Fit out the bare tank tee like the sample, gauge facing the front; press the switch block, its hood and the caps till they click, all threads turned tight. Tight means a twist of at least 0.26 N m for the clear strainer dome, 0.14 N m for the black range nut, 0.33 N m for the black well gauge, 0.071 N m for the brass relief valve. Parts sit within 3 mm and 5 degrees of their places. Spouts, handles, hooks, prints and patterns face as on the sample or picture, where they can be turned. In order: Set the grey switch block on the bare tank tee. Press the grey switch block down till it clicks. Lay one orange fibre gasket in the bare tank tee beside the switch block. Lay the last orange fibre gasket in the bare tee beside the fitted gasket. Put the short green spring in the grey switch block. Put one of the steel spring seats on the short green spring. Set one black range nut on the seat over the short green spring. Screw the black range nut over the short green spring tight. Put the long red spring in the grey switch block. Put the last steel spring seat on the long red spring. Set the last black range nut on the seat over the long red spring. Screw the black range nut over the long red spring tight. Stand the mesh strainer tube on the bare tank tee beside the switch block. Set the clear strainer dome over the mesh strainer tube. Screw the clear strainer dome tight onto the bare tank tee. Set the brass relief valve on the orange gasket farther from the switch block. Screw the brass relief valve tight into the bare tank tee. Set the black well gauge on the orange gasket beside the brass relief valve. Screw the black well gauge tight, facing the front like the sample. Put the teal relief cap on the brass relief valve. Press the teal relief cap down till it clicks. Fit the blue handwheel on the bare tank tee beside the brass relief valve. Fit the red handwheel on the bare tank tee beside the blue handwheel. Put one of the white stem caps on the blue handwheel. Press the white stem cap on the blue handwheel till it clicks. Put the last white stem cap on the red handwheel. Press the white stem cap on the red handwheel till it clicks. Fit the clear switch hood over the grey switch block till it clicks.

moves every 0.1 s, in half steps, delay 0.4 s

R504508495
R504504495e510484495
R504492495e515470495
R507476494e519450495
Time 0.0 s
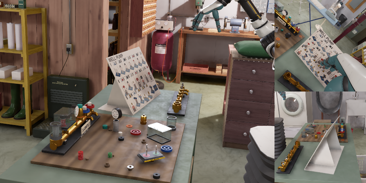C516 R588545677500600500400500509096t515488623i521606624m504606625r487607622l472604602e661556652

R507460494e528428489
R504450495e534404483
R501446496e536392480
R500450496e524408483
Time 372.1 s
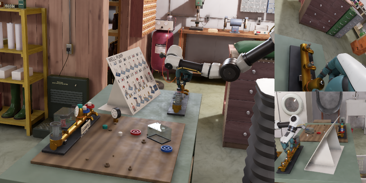C516 R570630727500600499571501570010t515529624i515564625m507545562r490543556l478542551e620593666

R501500498500476500500t500493500i500508500m500499504r500500503l501498502
R501500498500440500500t500493500i500506500m500498507r500499504l500499502
R501502496500406500500t500496500m500499508r500498507l500498505
R503502497502388501500t500499500m500500506
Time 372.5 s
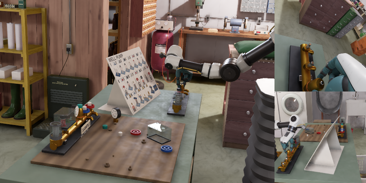C516 R570630727500600499571501571014t515527624i515566625m507545562r490543556l478542551e621593667

R503500497502384501500t500501500m500500505r500500504
R503500499500382500500r500500502l501500502
R499500497500382500500r500500502
R499500497500382500500l500500502
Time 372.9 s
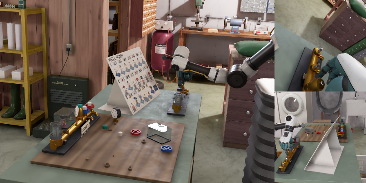C516 R570630727500600499539501592023t515520624i515573625m507543569r490541560l478540554e630600666

R500500496499384502500r500500502l500500502
R500500496497386501500
R501500496497390501500
R501500498497396501500
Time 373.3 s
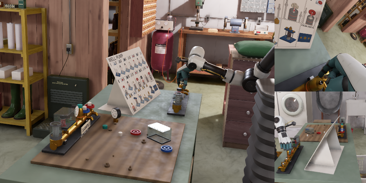C516 R570630727501600500451501587022t515521624i515573625m507543574r490541565l479539558e651607674

R500500500497404501500
R497500501497410501500
R497500501499410502500
R500500500500410500500
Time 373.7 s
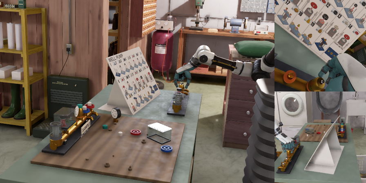C516 R571630727502600501404501527022t515521624i515573625m507543574r490541566l478539559e666598690

R501500498500410500500
R501500498500410500500
R499500497500416500500
R500500496500442500500
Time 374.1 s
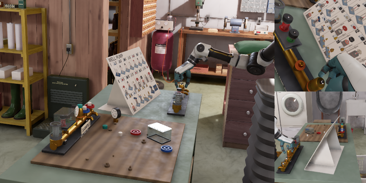C516 R570630727501600501404501472022t515521624i515573625m507543574r490541566l478539559e662590698

hold
R505500498500494500500
R504498500500500500500
R503500499
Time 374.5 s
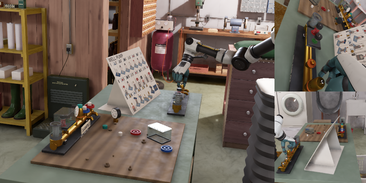C516 R570630727500600501438501422022t515521624i515573625m507543574r490541566l478539559e642584695

Rt500504500i500496500
R499502497
Ri500495500
Rt500503500i500495500
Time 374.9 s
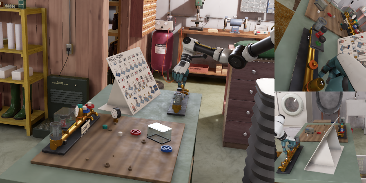C516 R570630727500600500447500415022t515521624i515573625m507543574r490541566l478539559e638582695

R503500497500502500500t500503500i500495500
Ri500495500
Rt500503500i500499500
Rt500503501
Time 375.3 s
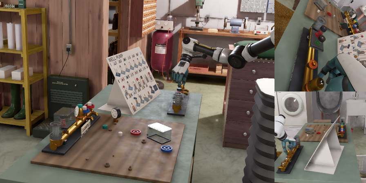C516 R570630727500600501447500415017t515524624i515569625m507543574r490541566l478539559e637582694

R502500501500516500500t500499500i500498499
R502500501502550501500t501510497i502485496m500500499r500500499l501500499
R503500499502576501500t502524491i504473490m500500497r500500497l501500497
R503500497500570500500t504534485i507464483
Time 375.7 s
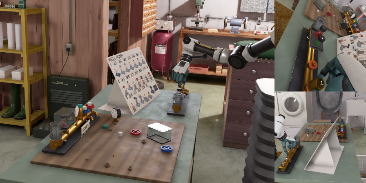C516 R570630727500600500446500416013t515527624i515566626m507543574r490541566l478539559e638582695

R503500497499550502500t503532486m500500497r500500497
R501500496500536500500t504532486m500500497r500500497l500500498
R501498496500532500500m500500497l500500498
R501500496500532500500m500500497r500500497l500501498
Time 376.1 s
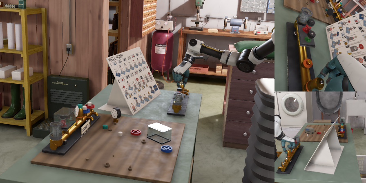C516 R570630727500600501424501435010t515529624i515565625m507543573r490541565l479539558e649586697

R501500496500532500500t505532486i507465483m500500497r500500497l501501498
R501500496500532500500
R501500498500538500500m500500497r500501497l500501498
R501500498502558501500
